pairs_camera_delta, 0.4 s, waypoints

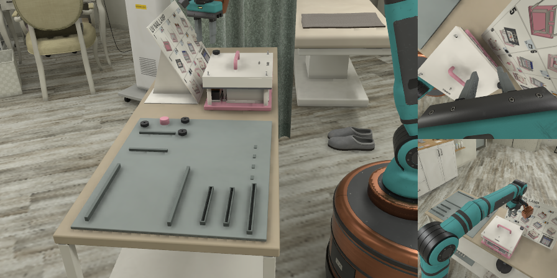R -9 -333 1435, 5 87 49, -83 -24 51, 42. Camera 610, -5 -87 -48

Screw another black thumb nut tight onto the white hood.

position x=-29 y=+44 z=-74 rotation rx=-2.5 ry=-35.5 rz=-19.4
